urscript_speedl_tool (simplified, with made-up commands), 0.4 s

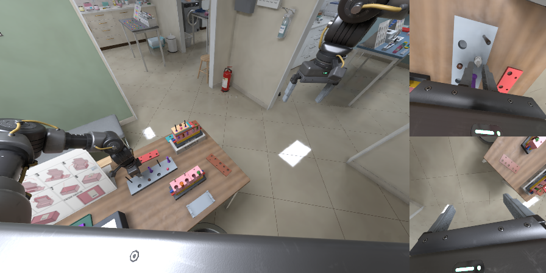R 358 305 420, 0 100 0, -100 0 4, 110. L -381 746 323, 0 100 0, -57 0 82, 21. Base. Camera 1620, 0 78 62, 100 0 0

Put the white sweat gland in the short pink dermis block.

right: speedl(in_tool([0.000, 0.000, 0.000, 0.00, 0.00, 0.00]), a=5)
right: rq_move(0)
left: speedl(in_tool([0.000, 0.000, 0.037, 0.00, 0.00, 0.00]), a=5)
left: rq_move(207)
set_base([0.000, 0.000, 0.000])
